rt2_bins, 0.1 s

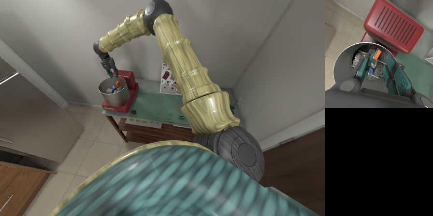R 971 -232 292, 14 -10 -99, -57 -82 0, 34. Base. Head -39 52. Camera 109 -49 840, 47 -39 -79, -64 -77 0

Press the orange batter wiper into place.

0 128 128 122 133 132 116 177 128 128 128 128 128
